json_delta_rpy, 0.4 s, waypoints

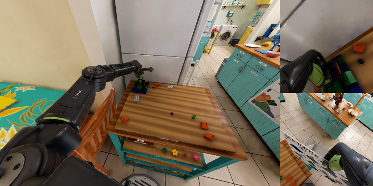R 477 -504 1289, 7 41 -91, 54 -78 -32, 0, tips 14 40 125, 18 53 126, 4 53 126, -13 51 121, -27 51 109. L 732 295 897, 5 -1 -100, -97 -24 -5, 9, tips 18 -30 107, 18 -62 108, 7 -45 63, -10 -43 56, -22 -42 51. Base. Head 24 41. Camera 101 32 1359, 69 30 -66, 40 -92 0

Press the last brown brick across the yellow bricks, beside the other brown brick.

{"right": {"position": {"x": 0.2, "y": 0.4, "z": 0.8}, "thumb": {"thumb_x": 4.0, "thumb_y": 20.0, "thumb_z": -8.0}, "index": {"index_x": 1.1, "index_y": -14.8, "index_z": -6.1}, "middle": {"middle_x": 0.2, "middle_y": -1.9, "middle_z": -0.9}, "ring": {"ring_x": 0.2, "ring_y": -1.3, "ring_z": -0.4}, "little": {"little_x": 0.0, "little_y": -0.2, "little_z": -0.1}}, "left": {"position": {"x": -0.2, "y": 0.7, "z": 0.3}, "rotation": {"roll": 0.1, "pitch": 0.1, "yaw": 0.0}, "grip": 0.06, "thumb": {"thumb_x": 0.0, "thumb_y": -1.0, "thumb_z": 0.0}, "index": {"index_x": 0.5, "index_y": 2.0, "index_z": -1.0}, "middle": {"middle_x": 0.0, "middle_y": 0.8, "middle_z": 0.5}, "ring": {"ring_x": -0.1, "ring_y": -0.2, "ring_z": -0.1}, "little": {"little_x": 0.3, "little_y": 0.0, "little_z": 0.0}}}
